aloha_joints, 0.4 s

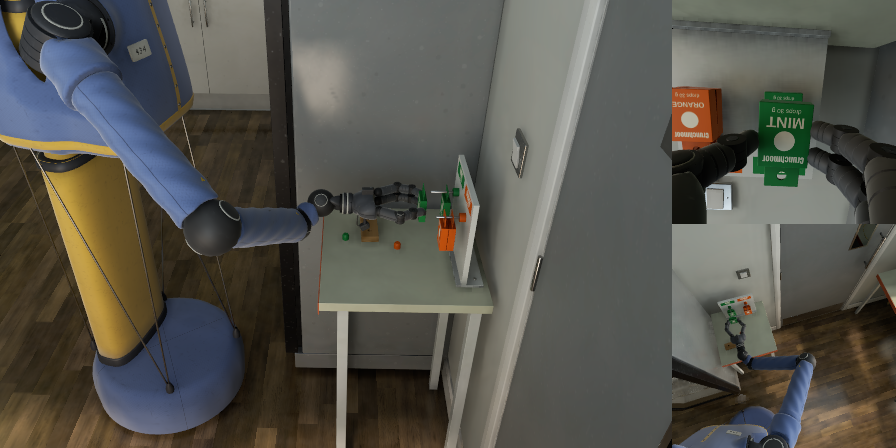R joints 59 23 -114 95 67 -42 -44, 867 73 138, 96 30 -1, -29 96 1, 49, tips 0 -36 177, 15 35 178, -15 35 178. Torso joints 811. Base. Camera 1073 -1338 1073, -24 78 -58, 95 30 0
[1.027, 0.405, -1.991, 1.657, 1.175, -0.728, -0.760, 0.32, 0.000, -0.036, 0.177, 0.015, 0.035, 0.178, -0.015, 0.035, 0.178, 0.811, 0.000, 0.000, 0.000]

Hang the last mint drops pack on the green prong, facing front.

[1.046, 0.380, -1.981, 1.592, 1.117, -0.740, -0.701, 0.23, 0.000, -0.028, 0.175, 0.015, 0.029, 0.177, -0.015, 0.029, 0.177, 0.810, 0.000, 0.000, 0.000]
